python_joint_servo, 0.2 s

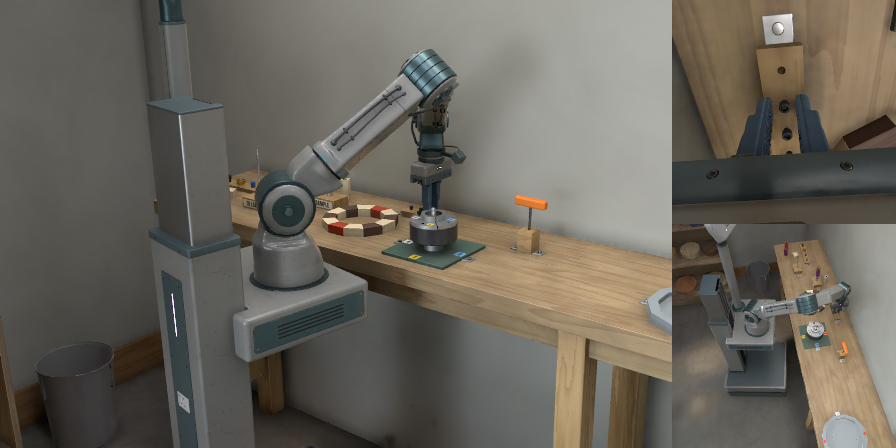R joints 27 51 59 100 131 -61 129, 568 113 33, -2 0 -100, -98 -19 2, 20. Torso joints 434. Base. Camera -892 -1448 720, 57 76 -32, 79 -61 -4
arm.servo_j([0.478, 0.888, 1.037, 1.742, 2.280, -1.060, 2.246])
arm.gripper.move(0.020)
torso.move(0.434)
base.move(0.000, 0.000, 0.000)

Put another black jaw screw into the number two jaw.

arm.servo_j([0.480, 0.886, 1.038, 1.746, 2.280, -1.058, 2.247])
arm.gripper.move(0.005)
